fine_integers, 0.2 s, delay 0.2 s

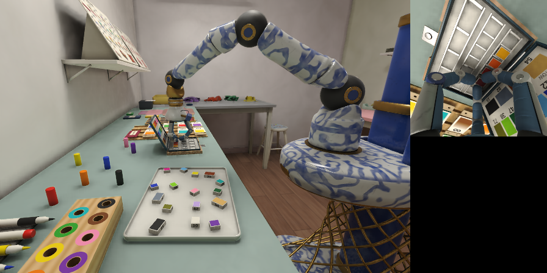R 588 -202 22, 1 0 -100, 99 12 1, 15, tips 0 -15 131, 15 6 133, -15 5 133. Base. Camera 503 592 277, -4 -96 -29, -100 4 0
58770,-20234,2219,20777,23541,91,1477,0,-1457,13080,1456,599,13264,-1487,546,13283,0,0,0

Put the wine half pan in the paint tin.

58783,-20235,1899,20807,23508,94,0,0,-1420,13094,862,529,12982,-873,454,12958,-9,13,1
